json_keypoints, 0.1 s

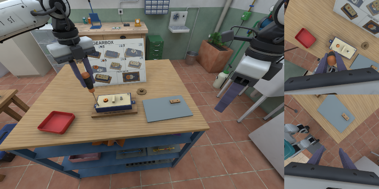R 410 -270 1089, 0 0 -100, 72 -70 0, 64. L 515 249 1080, 0 0 -100, 73 -68 0, 29. Camera 152 3 1370, 71 2 -70, 3 -100 0
{"right": {"points": [410.0, -270.2, 1209.4, 379.8, -241.1, 1089.4, 440.2, -299.8, 1089.5]}, "left": {"points": [514.9, 248.7, 1200.5, 533.1, 232.3, 1080.5, 497.4, 265.6, 1080.5]}}

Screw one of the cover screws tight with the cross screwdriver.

{"right": {"points": [409.9, -270.0, 1209.3, 379.7, -240.9, 1089.2, 440.1, -299.6, 1089.4]}, "left": {"points": [513.9, 249.6, 1200.6, 524.2, 246.5, 1080.7, 504.6, 251.4, 1080.6]}}
